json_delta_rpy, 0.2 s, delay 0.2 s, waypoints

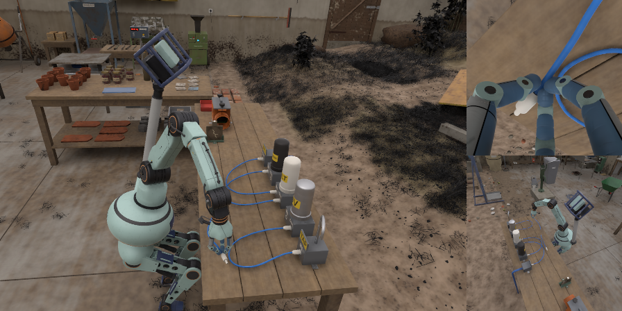R 257 -437 77, 6 -5 -100, 93 38 4, 2, tips 0 -13 147, 6 5 147, -4 4 148. Base. Camera 155 -1310 1015, 13 86 -50, 99 -12 4

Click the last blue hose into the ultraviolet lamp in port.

{"arm": {"position": {"x": 83.5, "y": 78.4, "z": 3.5}, "rotation": {"roll": -0.5, "pitch": 0.8, "yaw": 20.4}, "grip": 0.19, "thumb": {"thumb_x": 0.0, "thumb_y": 26.0, "thumb_z": -14.9}, "index": {"index_x": -29.0, "index_y": -19.0, "index_z": -26.0}, "middle": {"middle_x": 31.0, "middle_y": -18.9, "middle_z": -28.0}}, "base": {"forward": -0.1, "left": -0.2, "turn_left": 0.0}}
